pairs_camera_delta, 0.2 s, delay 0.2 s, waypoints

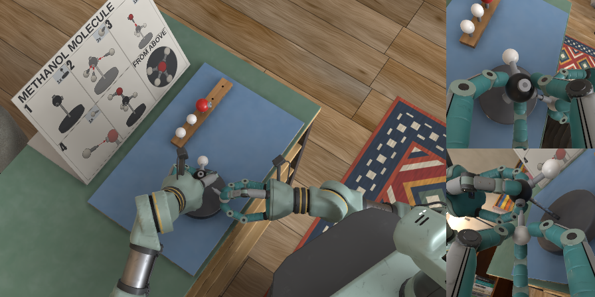R 8 112 1443, -100 -3 4, 2 35 94, 18, tips 0 -17 146, 16 9 146, -14 8 147. L -50 68 1433, 34 -24 91, 85 -34 -41, 30, tips 0 22 146, 21 -13 146, -19 -12 146. Base. Camera 1444, 3 -42 -91

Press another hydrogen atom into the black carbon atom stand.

R: position x=-3 y=-2 z=+0 rotation rx=+0.8 ry=-1.4 rz=+1.8 grip=-15 thumb thumb_x=+0 thumb_y=+9 thumb_z=-4 index index_x=-10 index_y=-6 index_z=-5 middle middle_x=+11 middle_y=-8 middle_z=-6 | L: position x=-1 y=+0 z=-1 rotation rx=+0.6 ry=+0.1 rz=-0.1 grip=-15 thumb thumb_x=-2 thumb_y=-17 thumb_z=-8 index index_x=-23 index_y=+10 index_z=-11 middle middle_x=+25 middle_y=+13 middle_z=-14 | base forward=+0 left=+1 turn_left=+0.0
